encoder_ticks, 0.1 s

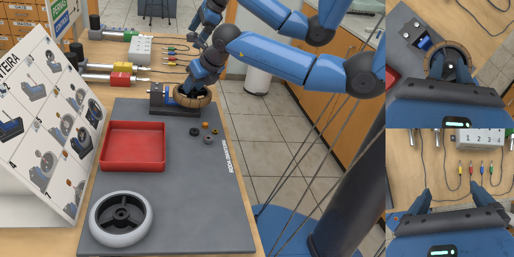R joints 29 1 112 0 -86 142, 473 -430 162, 40 -22 -89, 10 -96 28, 94. L joints -38 16 78 12 -66 157, 501 -165 95, 27 -45 -85, -86 -52 1, 33. Torso joints 830. Camera 617 651 532, -13 -80 -59, -99 9 10
2374,2054,3326,2048,1070,3667,94,1618,2235,2937,2188,1303,3830,33,830

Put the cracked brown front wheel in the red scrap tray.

2373,2054,3326,2048,1070,3668,94,1618,2235,2947,2185,1294,3833,0,830
